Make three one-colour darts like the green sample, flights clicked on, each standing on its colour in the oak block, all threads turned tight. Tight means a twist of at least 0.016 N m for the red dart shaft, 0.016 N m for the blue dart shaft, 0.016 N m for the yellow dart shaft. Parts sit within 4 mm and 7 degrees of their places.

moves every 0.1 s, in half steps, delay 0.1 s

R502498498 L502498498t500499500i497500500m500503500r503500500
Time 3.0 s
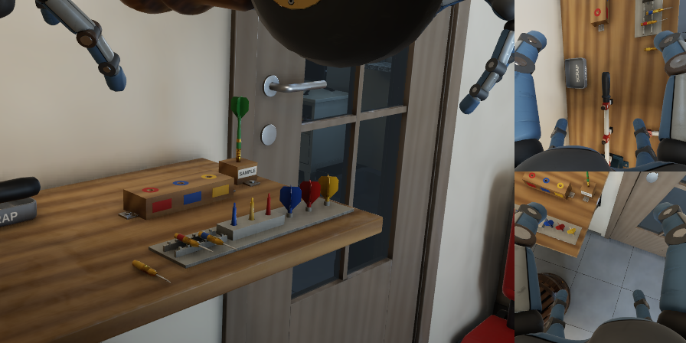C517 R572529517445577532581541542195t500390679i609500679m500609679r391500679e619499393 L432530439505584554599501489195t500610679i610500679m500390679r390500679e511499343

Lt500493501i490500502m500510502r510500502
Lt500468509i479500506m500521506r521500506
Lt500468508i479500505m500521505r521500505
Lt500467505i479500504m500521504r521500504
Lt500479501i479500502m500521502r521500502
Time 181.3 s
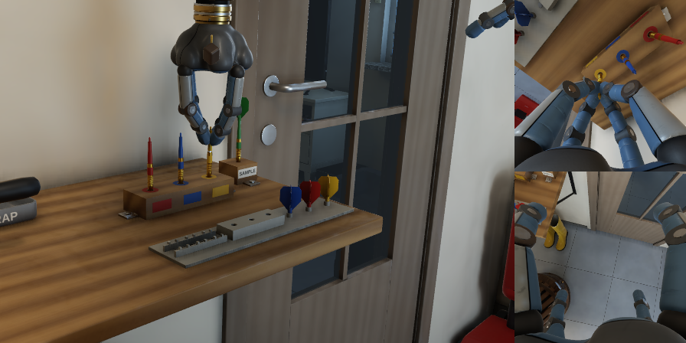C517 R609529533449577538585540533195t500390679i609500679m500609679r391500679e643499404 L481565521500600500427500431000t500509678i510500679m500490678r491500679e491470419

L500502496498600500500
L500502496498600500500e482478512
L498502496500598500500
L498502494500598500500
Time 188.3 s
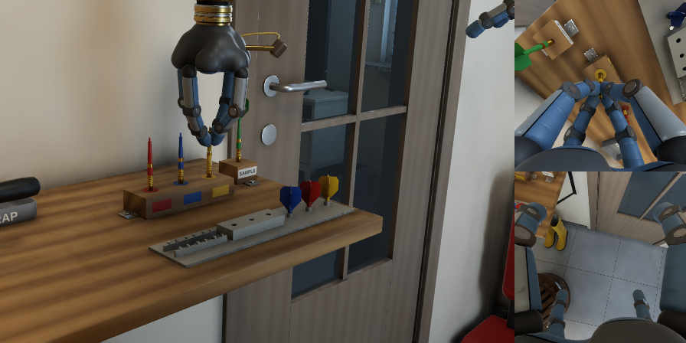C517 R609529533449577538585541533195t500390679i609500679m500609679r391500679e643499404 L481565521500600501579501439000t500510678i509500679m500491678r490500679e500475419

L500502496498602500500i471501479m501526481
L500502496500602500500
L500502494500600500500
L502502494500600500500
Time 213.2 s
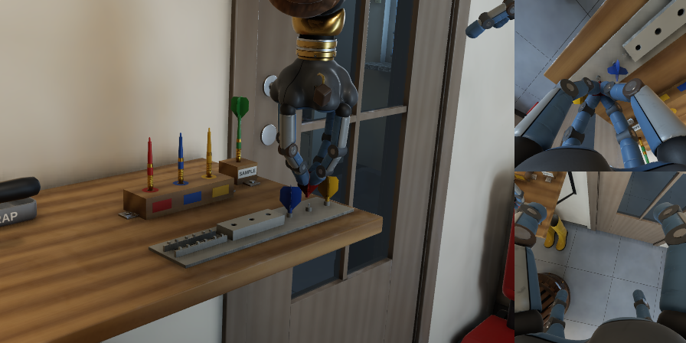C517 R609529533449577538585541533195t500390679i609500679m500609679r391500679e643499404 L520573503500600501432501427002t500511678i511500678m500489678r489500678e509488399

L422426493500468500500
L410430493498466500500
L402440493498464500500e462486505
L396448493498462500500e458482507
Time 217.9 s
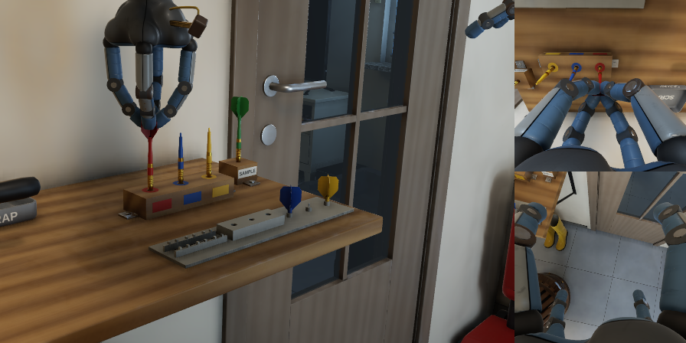C517 R609530533449577538585540533195t500390679i609500679m500609679r391500679e643500405 L459554499500600500500500400002t500511678i511500677m500489678r489500678e491482399

L502490496
hold
hold
hold
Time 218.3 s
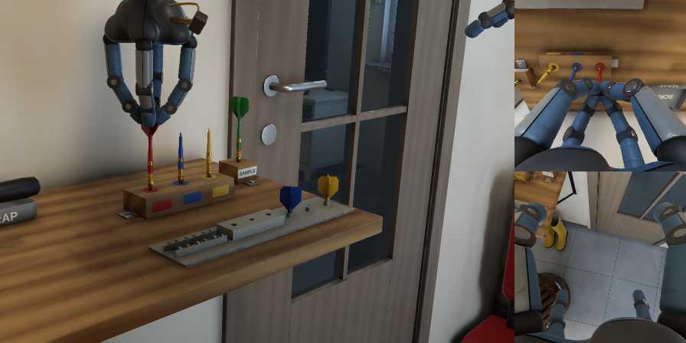C517 R609529533449577538585540533195t500390679i609500679m500609679r391500679e643500404 L460553499500600500500500400002t500511678i511500678m500489678r489500678e490482399

hold
L500504500t500486492i480500487m500521487r521500487
L500508500t500495497i493500496m500507496r507500496
Lt500501500i501500500m500499500r499500500
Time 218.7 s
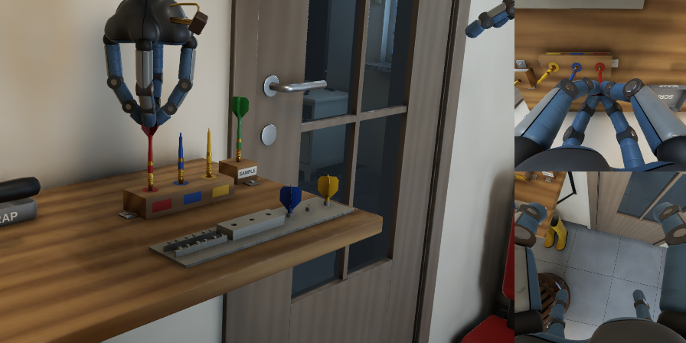C517 R609529533449577538585540533195t500390679i609500679m500609679r391500679e643499404 L459554499500600500500500400002t500511678i511500678m500489678r489500678e490481399

L502498498t500501500i501500500
Lt500502499i501500499m500499499r499500499
Lt500502499i502500499m500498499r498500499
Lt500506500i506500500m500494500r494500500
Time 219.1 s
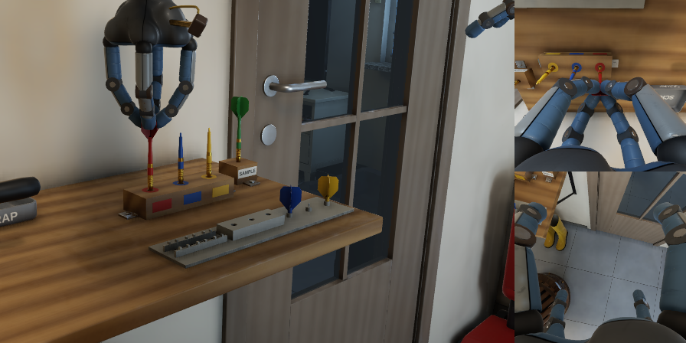C517 R609529533449577538585540533195t500390679i609500679m500609679r391500679e643499404 L459554499500600500500500400006t500513678i513500678m500487678r487500678e490481399

Lt500507501i507500501m500493501r493500501
Lt500505501m500494501
Lm500497501
hold
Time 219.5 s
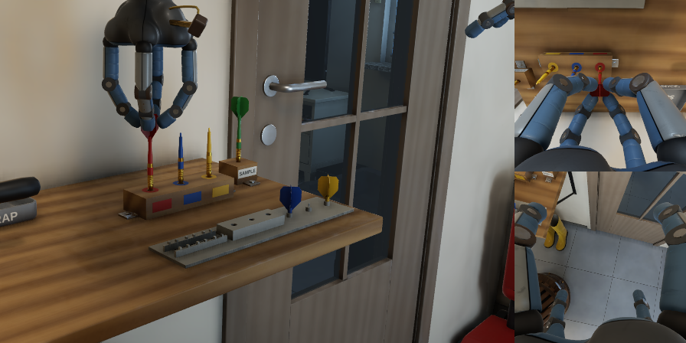C517 R609529533449577538585540533195t500390679i609500679m500609679r391500679e643499404 L459554499500600500500500400020t500520679i520500678m500480678r480500678e490481399

Lt500502500i502500500m500498500r498500500
hold
Lt500501500
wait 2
L502490498t500496500i496500500m500504500r504500500
L502478498t500496498i494500497m500506497r506500497
L510468496500504500500t500499500i499500500m500501500r501500500
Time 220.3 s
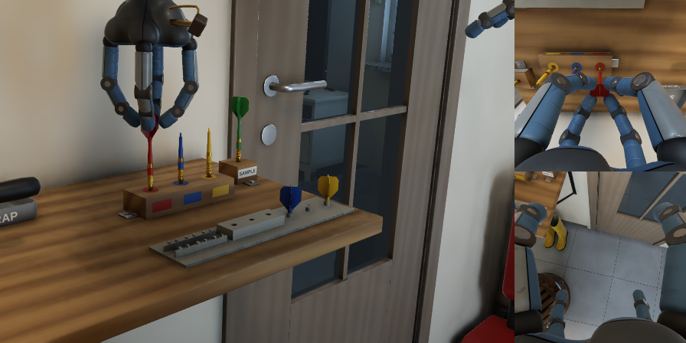C517 R609529533449577538585540533195t500390679i609500679m500609679r391500679e643499404 L459553499500600500500500400022t500521679i521500678m500479679r479500679e490481399

L522462496500508500500t500498499i498500499m500503499r503500499
L546468495500516500500t500491496i488500494m500512494r512500494
L570478495500526500500t500501501i501500501m500499501r499500501
L588498493500534500500t500496498i493500497m500507497r507500497
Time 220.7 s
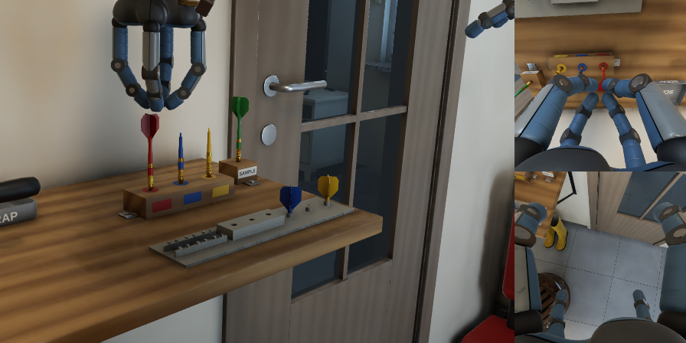C517 R609529533449577538585540533195t500390679i609500679m500609679r391500679e643499404 L465546499500600500493500400011t500516677i515500676m500485676r485500676e492483398

L598514491498538500500t500504503i505500504m500495504r495500504
L600530491498540500500t500497499i497500499m500503499r503500499
L598540493500540498500t500491495i488500493m500513492r513500492
L596544493500540498500t500502501i503500502m500497502r496500502e526512490
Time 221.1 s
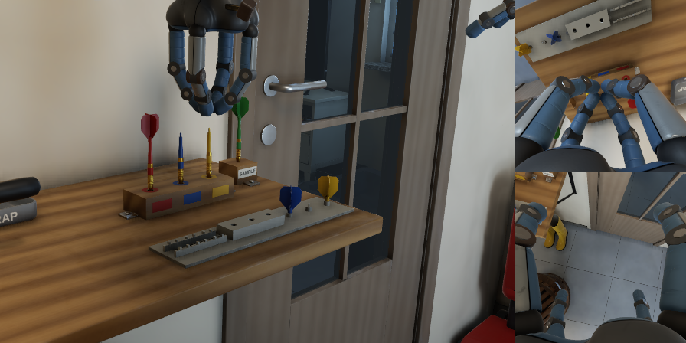C517 R609529533449577538585540533195t500390679i609500679m500609679r391500679e643499404 L485549498499600500466500406010t500516678i514500677m500486677r486500677e499487394

L594546491500538500500e524510492
L586550491500536500500m500494503
L578550491500534498500
L556538495500526498500
